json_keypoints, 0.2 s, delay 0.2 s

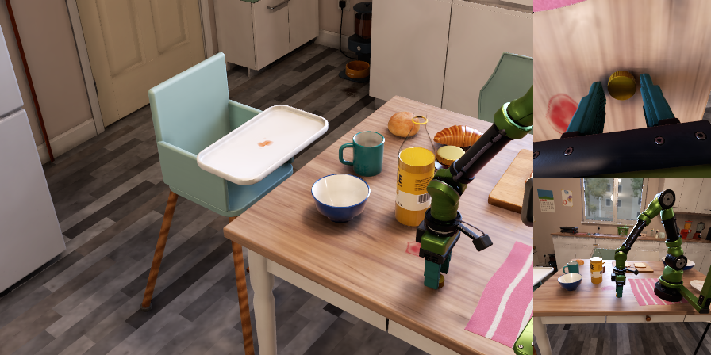R 310 30 26, 0 0 -100, -10 100 0, 44. Camera -109 1012 990, 54 -62 -57, -77 -63 -6
{"arm": {"points": [310.2, 29.8, 145.8, 312.9, -1.4, 25.7, 306.8, 61.9, 25.9]}}

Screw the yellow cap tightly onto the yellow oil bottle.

{"arm": {"points": [309.8, 29.6, 137.0, 312.8, -1.5, 16.9, 306.7, 61.8, 17.1]}}
